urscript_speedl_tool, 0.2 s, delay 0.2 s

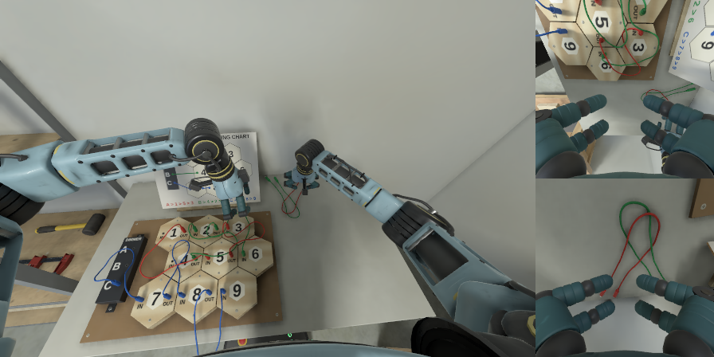R 132 565 468, 2 97 24, -100 1 6, 24, tips 18 -20 109, 19 20 109, -19 20 109, -19 -20 109. L -70 417 279, 22 98 2, -9 0 100, 40, tips 19 28 113, 19 -28 113, -19 -28 113, -19 28 112. Base. Head -5 48. Camera 671, 0 74 67, 100 0 0

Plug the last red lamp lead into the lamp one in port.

speedl(in_tool([0.004, -0.002, 0.009, 0.00, 0.00, 0.00]), a=5) # right
rq_move(199) # right
set_thumb([0.000, 0.000, 0.000]) # right
set_index([0.000, 0.000, 0.000]) # right
set_middle([0.000, 0.000, 0.000]) # right
set_ring([0.000, 0.000, 0.000]) # right
speedl(in_tool([0.000, 0.000, 0.000, 0.00, 0.00, 0.00]), a=5) # left
rq_move(163) # left
set_thumb([0.000, 0.000, 0.000]) # left
set_index([0.000, 0.000, 0.000]) # left
set_middle([0.000, 0.000, 0.000]) # left
set_ring([0.000, 0.000, 0.000]) # left
set_base([0.000, 0.000, 0.00])
set_head([0.00, 0.00])
